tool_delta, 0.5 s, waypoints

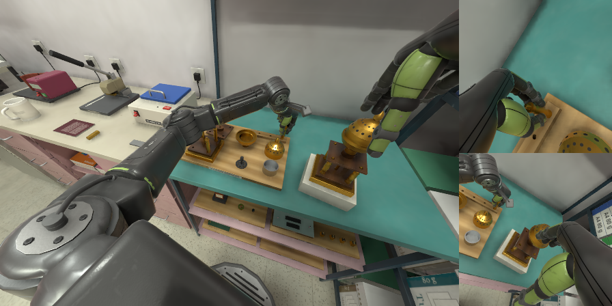R 210 131 185, 0 100 0, 50 0 87, 96, tips 15 -12 123, 21 106 124, 4 106 125, -13 107 122, -28 104 102. L 227 398 505, 0 100 1, -77 0 -64, 7, tips 15 -35 124, 24 -57 126, 6 -57 126, -10 -40 63, -21 -39 57. Camera 1327, 0 72 69, 100 0 0

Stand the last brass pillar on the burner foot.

R500500500500500500500 L500499458500500500493t501488497i499506497m500506497r500500495l500499496
